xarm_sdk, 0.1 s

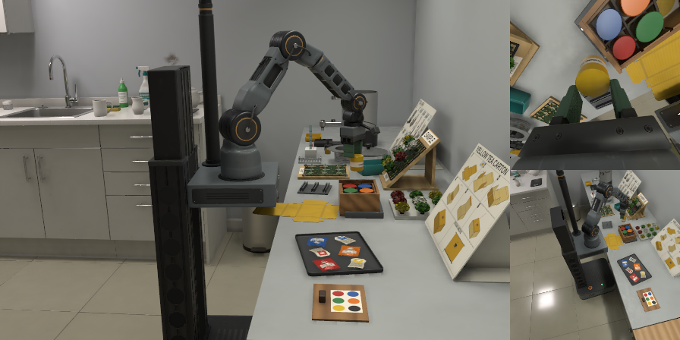R 453 223 174, 0 1 -100, -56 -83 0, 47. Base. Camera 258 -1751 616, -8 97 -25, 100 8 -3
arm.set_servo_cartesian([452.6, 222.9, 174.2, -179.7, 0.2, -34.3])
arm.set_gripper_position(429)
base.move(0.0, 0.0, 0.0)

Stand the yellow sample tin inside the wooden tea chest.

arm.set_servo_cartesian([441.6, 167.9, 173.8, -180.0, 0.2, -39.2])
arm.set_gripper_position(329)
